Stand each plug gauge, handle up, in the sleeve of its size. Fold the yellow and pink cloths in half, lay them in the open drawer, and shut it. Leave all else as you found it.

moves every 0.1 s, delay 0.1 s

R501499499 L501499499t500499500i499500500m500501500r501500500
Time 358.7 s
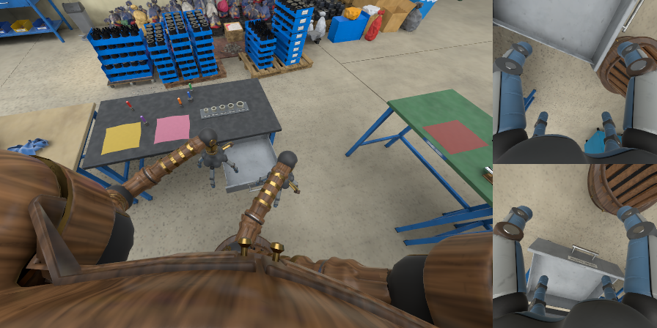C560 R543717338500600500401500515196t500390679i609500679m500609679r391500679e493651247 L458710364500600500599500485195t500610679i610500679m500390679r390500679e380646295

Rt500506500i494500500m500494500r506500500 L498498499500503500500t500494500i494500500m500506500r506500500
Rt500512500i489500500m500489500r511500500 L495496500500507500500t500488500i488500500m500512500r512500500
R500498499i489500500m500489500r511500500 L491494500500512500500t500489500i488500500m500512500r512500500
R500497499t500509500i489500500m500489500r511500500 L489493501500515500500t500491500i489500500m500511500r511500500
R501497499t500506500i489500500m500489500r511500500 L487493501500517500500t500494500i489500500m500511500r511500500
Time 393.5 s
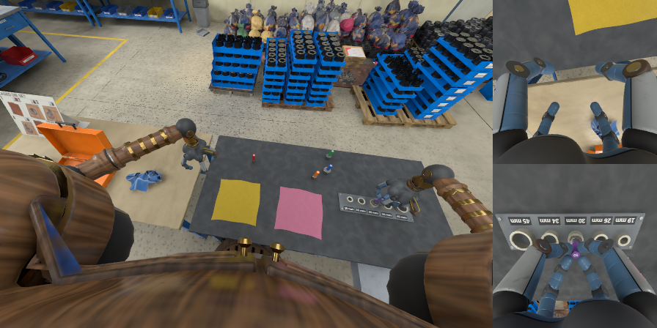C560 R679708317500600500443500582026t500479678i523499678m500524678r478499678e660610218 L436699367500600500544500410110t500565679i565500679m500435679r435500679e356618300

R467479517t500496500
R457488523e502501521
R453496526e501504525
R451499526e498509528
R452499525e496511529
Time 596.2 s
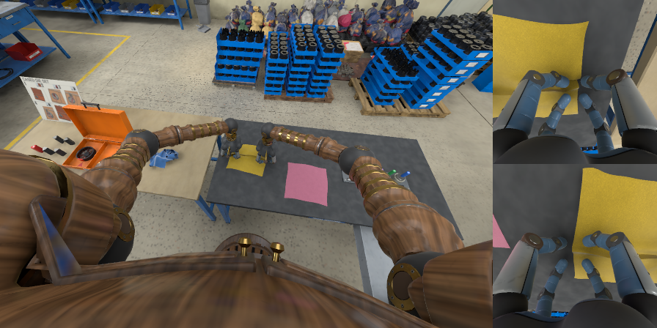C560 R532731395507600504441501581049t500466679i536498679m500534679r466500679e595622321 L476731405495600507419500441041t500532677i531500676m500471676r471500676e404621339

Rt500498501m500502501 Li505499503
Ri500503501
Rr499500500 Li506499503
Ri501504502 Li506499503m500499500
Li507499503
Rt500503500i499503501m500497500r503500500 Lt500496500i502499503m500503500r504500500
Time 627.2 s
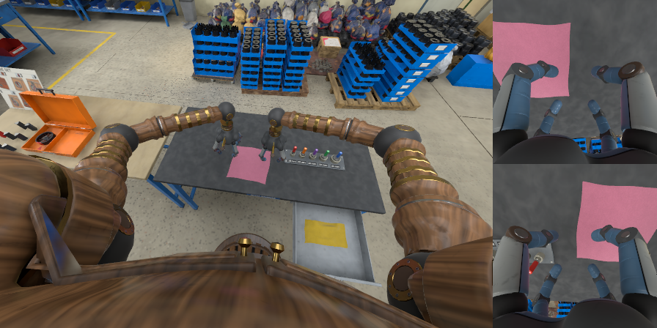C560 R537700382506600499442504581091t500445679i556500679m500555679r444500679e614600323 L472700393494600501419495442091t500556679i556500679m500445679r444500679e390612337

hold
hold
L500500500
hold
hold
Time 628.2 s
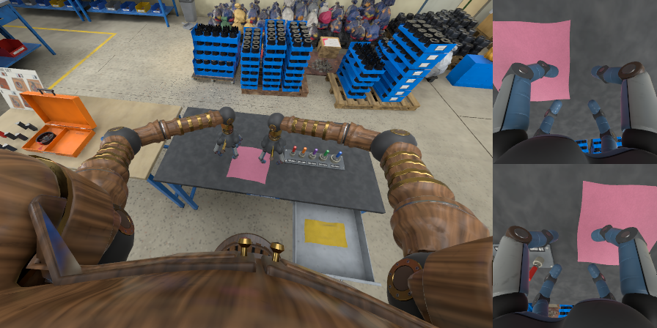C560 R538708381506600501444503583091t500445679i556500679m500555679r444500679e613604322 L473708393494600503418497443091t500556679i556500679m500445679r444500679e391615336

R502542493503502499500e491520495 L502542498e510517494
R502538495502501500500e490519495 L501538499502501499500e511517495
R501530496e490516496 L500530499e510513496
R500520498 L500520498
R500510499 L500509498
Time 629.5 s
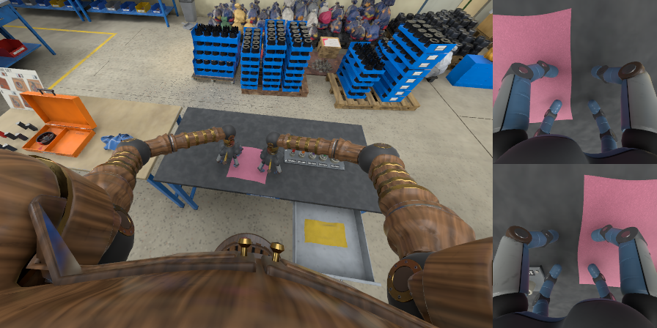C560 R538730379507600504446500584091t500445679i556500679m500555679r444500679e609616318 L473730393496600507416500446091t500556679i556500679m500445679r444500679e395625332

Li499499500
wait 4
R501501499i500500499 L500501500i498499501
hold
hold
L500502499
hold
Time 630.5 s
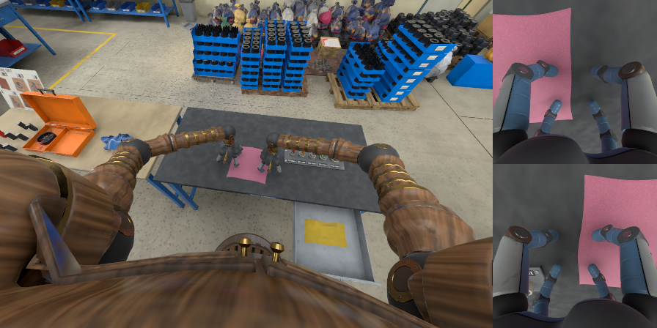C560 R538731380507600504446500584091t500445679i556500678m500555679r444500679e609616318 L473730394496600506416500446091t500556679i556500679m500445679r444500679e396625332

R500501499i499500501
hold
Li498498500
hold
Ri500500501
hold
R501501500t500506500i495500501m500494500r506500500 L501501501t500495500i494499500m500506500r506500500
R500501502t500511500i490500501m500488500r511500500 L502501502t500489500i488500500m500512500r512500500
R499502503t500512500i488500500m500487500r512500500 L503502503t500488500m500513500r512500500
R499502504t500512500i487501500m500487500r512500500 L503502503t500488500i500499500m500513500r513500500
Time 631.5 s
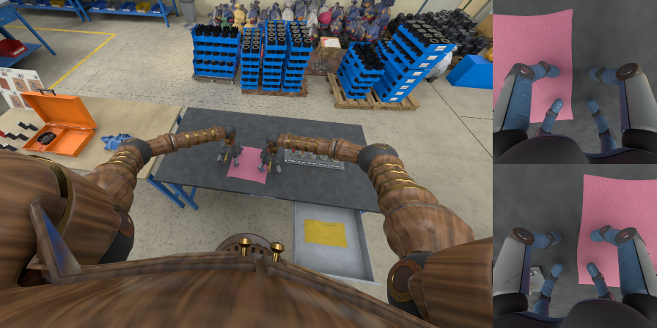C560 R538730380506600504446500584077t500452679i552499679m500549679r451500679e608616319 L474730394496600506416500446077t500549679i553502679m500452679r451500679e396625332

R500502504t500511500i486501500m500488500r512500500 L503502503t500488500m500511499r512500499
R499502504t500505500i487501500m500494500r505500500 L503502503t500497499i492497498m500506498r506500498
R500502505t500504500i493502500m500495500r506500500 L504502503t500493497i481496496m500512495r512500495
R500502505t500502500i492503499 L504501503t500489495i472496493m500518492r517500492
R500502504t500503499i495503498m500495498r504500499 L504501503t500488495i475498493m500518493r518500493
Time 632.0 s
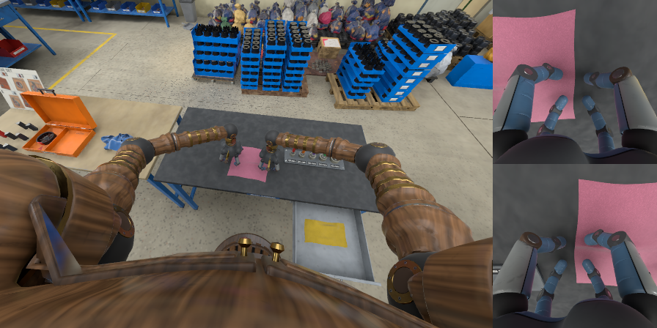C560 R537731382506600504446500584053t500464679i541497680m500536679r463500679e607616320 L476731396496600506416500446049t500536677i542501677m500467676r467500676e399625334

R499502504t500506497i489503496m500490496r509500496 L504499502t500492497
R499501503t500501500i495503500m500500499r501500500 L504498501t500506505i509500506m500488507r489500507
R499500503t500499501i497502501m500503501 L503499501t500509505i511500506m500488507r488500507
R498499502i501501502 L503499501t500502502i503500503m500497503r496500503
R498500503 L504499502t500503501i503500502m500494502r494500502
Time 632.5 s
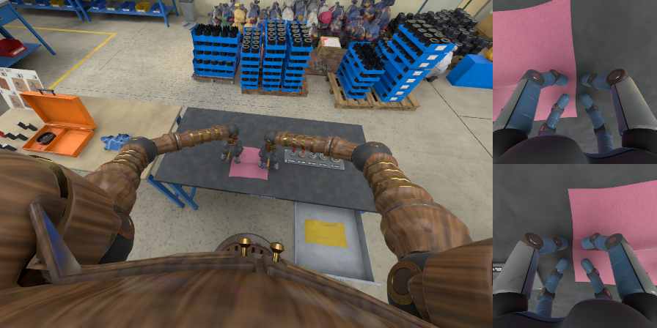C560 R536731384507600504446500584048t500466679i533498678m500533678r466500679e604617320 L477731397495600507416500446044t500533678i532501677m500470677r470500677e400625334

R498501503i502503501
Ri503503501 L501500500m500493502
Ri503504501
Ri504505502 L501500499i503499502
Li504499502
Ri505506502
Li505499502
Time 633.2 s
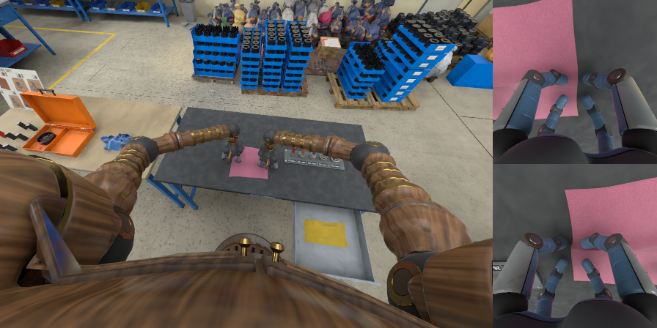C560 R535731385507600504446500584049t500466679i532498678m500535679r466500679e603617321 L478731398495600507416500446050t500535679i532501678m500466679r466500678e402625335

Ri506506502 L500499498
Ri506506502 L500497496i506498502
L499495491i505499502
Ri507506503 L497496486i502499501
Ri507506503 L497498485i499501499
Ri507506503 L498501488i497501499
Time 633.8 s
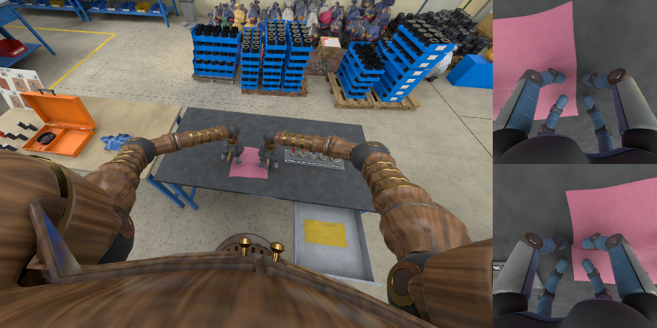C560 R535731385507600504446500584049t500466679i533500678m500535679r466500679e603617321 L477730394496600507416500446050t500535679i538499680m500466679r466500678e399626333

L498504492
L499505496
Ri507505503 L500504499
hold
Ri507505503 L500502502i501500501
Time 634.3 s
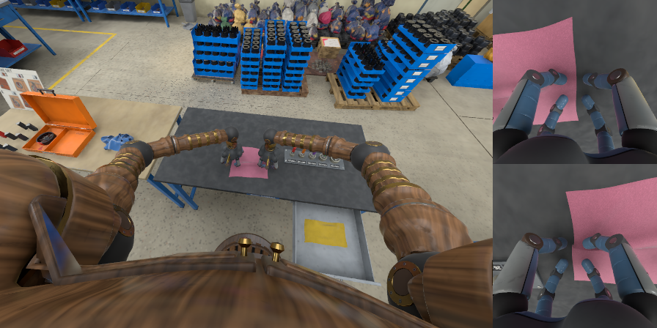C560 R535731385507600504446500584050t500466679i534501679m500535679r466500679e603617321 L477731391496600507416500446050t500535679i534500678m500466679r466500678e397627332

L500502505e507497506
Ri508505503 L501502507
L500502508
Ri508504503 L500503508i499496501
L501503508i499495501
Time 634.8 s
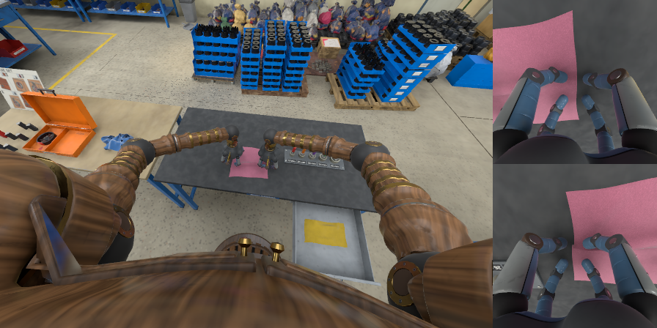C560 R536731386507600504446500584050t500466679i534501679m500535679r466500679e603617322 L477731394496600506416500446050t500535679i536503679m500466679r466500678e399626334

L501503509i498494501
Ri509504503 L501503509i498493501
L501503508i498492501
L501503508
L501503507i498491500
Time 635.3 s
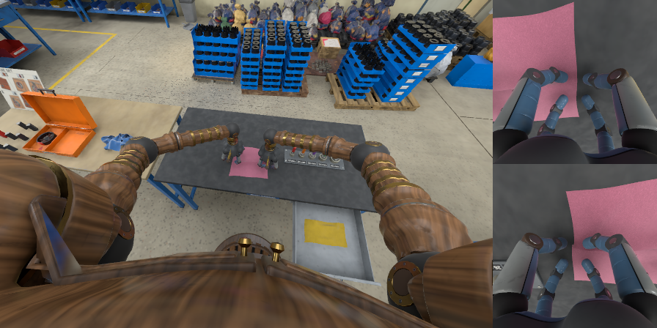C560 R536731386507600504446500584050t500466679i534500679m500535679r466500679e603617322 L478731397496600506416500446050t500535679i536504679m500466679r466500678e401626335

L501503506i498491500
hold
Li500492501
Ri510504503
hold
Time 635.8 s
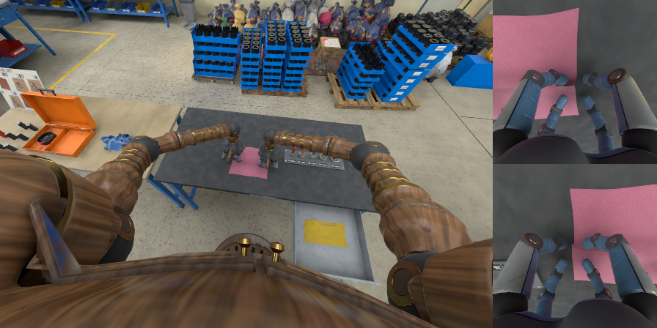C560 R536731386507600504446500584050t500466679i534500679m500535679r466500679e603617321 L479731399496600506416500446050t500535679i533499678m500466679r466500678e403625336

hold
Li502494502
hold
Ri510503503 Li503494502
Rt500505500i498501501m500495500r505500500 L501502501t500496500i496499501m500504500r504500500
R497501500i496500500 L502503501i496500500
R496501500t500505500i496500500r505500500 L502503501t500495500i496500500m500505500
R497501500t500505500i496501500m500495500r505500500 L502503501t500495500i496499500m500505500r504500500
R498501501t500505500i496502501m500495500r505500500 L502503501t500496500m500505500r504500500
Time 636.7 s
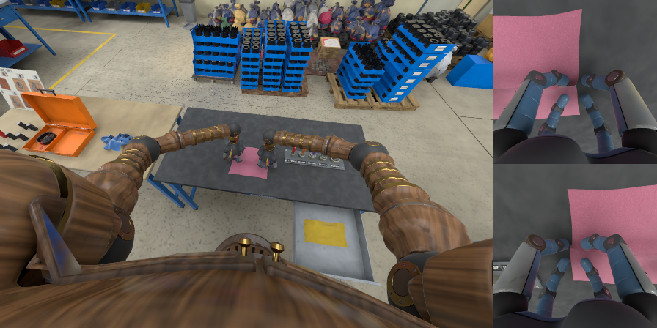C560 R534731386507600504446500584040t500471679i531498678m500530679r470500679e602617322 L480731399496600506416500446041t500530679i530502678m500470679r470500678e403626336

R498501501t500505500m500495500r505500500 L502502501t500496500i496498501m500505500r504500500
R498501501t500505500i496502501m500495500r506500500 L502502501t500496500i497497501m500505500r504500500
R498501501t500505500i496503500m500495500r506500500 L502503501t500496500i496497501m500505500r504500500
R498501501t500505500i495503500m500495500r506500500 L502503502t500495500i496496500m500505500r504500500
R498501501t500505500m500495500r506500500 L503503502t500495500i496496501m500505500r505500500
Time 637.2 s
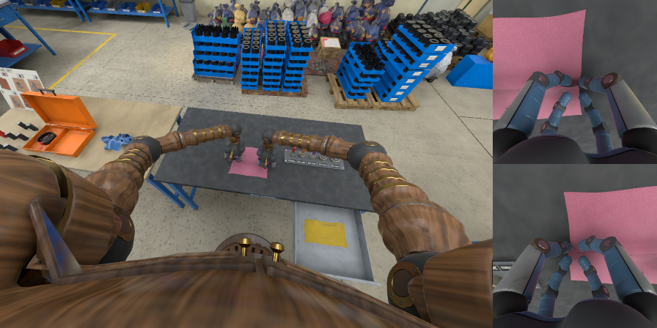C560 R533731386507600504446500584025t500479679i524498678m500523679r478500679e601617322 L481731399496600506416500446028t500524679i526505678m500477679r475500679e404626336

R498501501t500506500i496502501m500495500r506500500 L503503501t500495500i496495501m500505500r505500500
R498501501t500506500i496502501m500495500r506500500 L503503500t500495500i497495501m500505500r505500500
R497502501t500507499i495501500m500494500r507500499 L503503500t500495500i497496501m500505500r505500500
Rt500507499i495502500m500494500r507500499 L503503500t500495500i496496501m500506500r505500500
R499502500t500507499i495503500m500494499r506500499 L502503500t500494500m501506500r505500500
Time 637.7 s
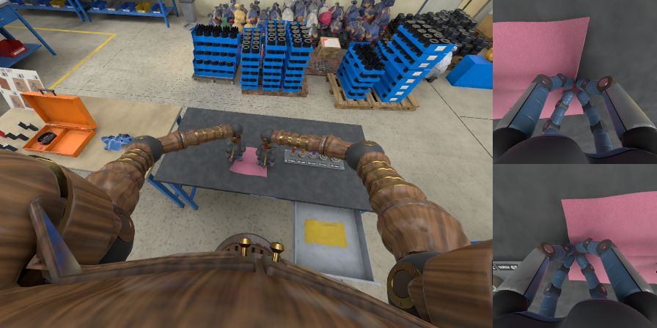C560 R532731387507600504446500584011t500486680i519497679m500516680r487500679e600617323 L482731399496600507416500446015t500518680i520504678m499483679r482500679e405626336

Rt500506499i495503500m501493499r506500500 Lt500497499i500497500m501507499r505500500
R501502500t500507499i497504500m501493499r507499500 Lt500499499m501507499r505500500
Rt500507499i500504500m501492499r508499501 L502504501m500506499r506500499
Rt500509499m501494499r509499499 Lt500499499m500506501r506500500
R501503500t500510498i494503497m501492496r509499497 Lm499507501r506499499
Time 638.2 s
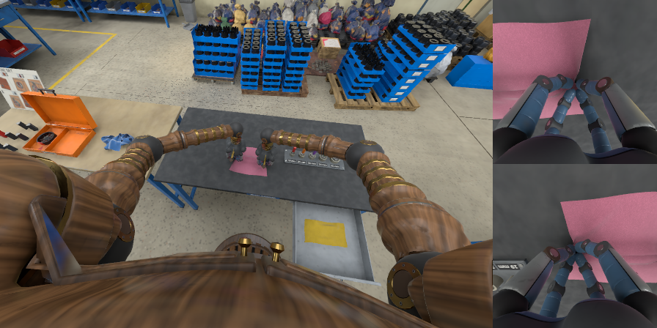C560 R532731387507600505446500584004t500489682i517497680m499513682r491501683e600617323 L482731399495600507416500446007t500518680i520502679m501491680r488501680e406626337

Rt500514492i484502493m500483490r518499491 L501503500m499507500r508499500
Rt500519488i477501488m500474485r528498485 Li500499500r510497500
Rt500520486i477501487m498473483r531498482 Lm499503499r511497498
Lt500493497i491499496m498509495r512497492
Lt500488494i483499492m497518490r519497486
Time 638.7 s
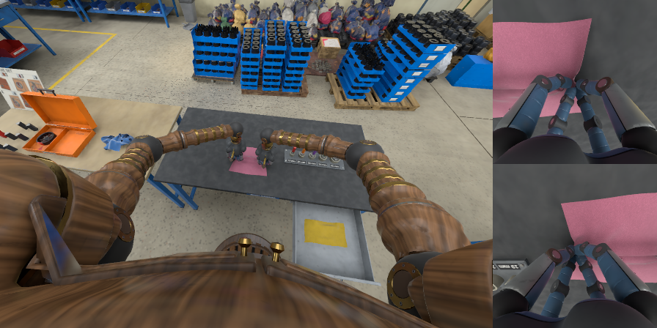C560 R532731387507600504446500584000t500491681i512498678m503510680r492502683e599617323 L483731400495600508416500446002t500517679i522501680m503495681r491503683e406626337

Lt500484491i477499487m497525485r526497481
Lr526497482
hold
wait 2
R500492500 L500493498
R500480500e506489504 L500481497e496491506
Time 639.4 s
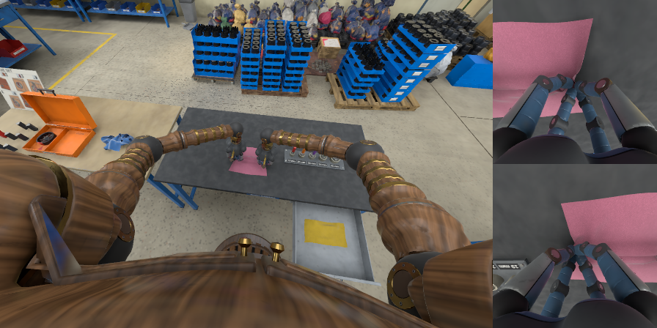C560 R532731387507600505446500584000t500491681i512498678m503509680r492501683e599617323 L483731399496600508416501446000t500513678i520502679m502497681r490503681e406626337

R500464501500499502500t500520488e513482505 L500464498499499499500e490485507
R501453500499498504500e518479502 L499453496497498497500e486483505
R503448501498497506500e520478501 L498447496496497495500e484482504
R504448502497497507500e519479500 L498447496495497495500e485483503
R504455502497497506500e515483500 L498455497495498496500e489486503
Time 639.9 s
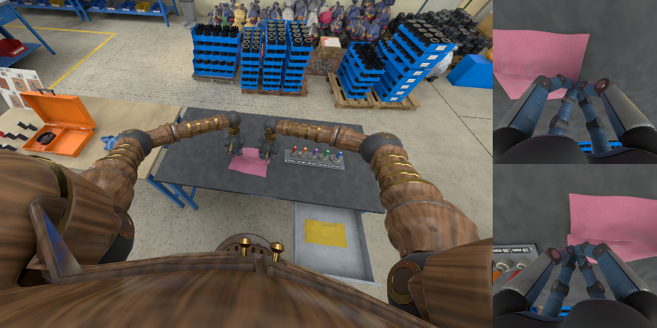C560 R532711387502600504444497583000t500491681i512498678m503510680r492502683e609607323 L482711397500600505418502443000t500512677i520502679m502497681r490502681e397618337

R502465502498498505500t500514491i486502492m497482489r522498488e510487500 L499465498496498496500e493489503
R501480501r518498486 L499480499
R501494500499499501500i485502492m497481489r519498485
Rt500516491i484502491m497480488r521499484
R500499499500500500500t500509494i492502496m498489493r512499491
